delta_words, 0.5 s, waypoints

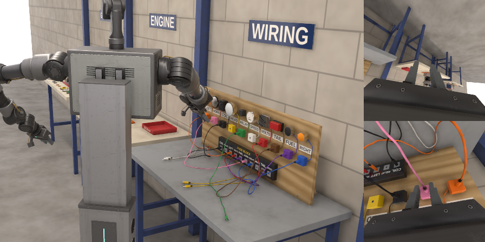R 163 654 2358, 57 77 31, -48 0 88, 24. L -703 727 2089, 27 71 66, -93 0 38, 30. Base. Camera 865, 1 27 96, 100 -3 0

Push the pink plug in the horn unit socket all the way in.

R down 9 close 24 L right 0 tipaway 0 B500500500
